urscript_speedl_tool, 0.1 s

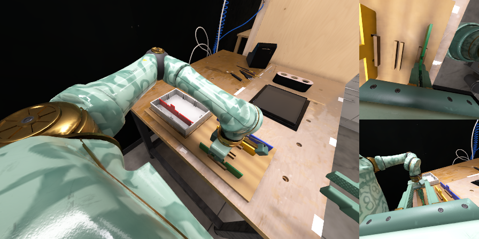R 281 241 54, -61 -1 79, 79 1 61, 30. L 141 415 193, 0 100 0, -70 0 -71, 4. Base. Head 46 48. Camera 468, 0 74 67, 100 0 0

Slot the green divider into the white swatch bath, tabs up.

speedl(in_tool([0.000, 0.000, 0.000, 0.00, 0.00, 0.00]), a=5) # right
rq_move(185) # right
speedl(in_tool([-0.008, 0.004, -0.051, 0.00, 0.00, 0.00]), a=5) # left
rq_move(254) # left
set_base([0.000, 0.000, 0.00])
set_head([0.00, 0.00])
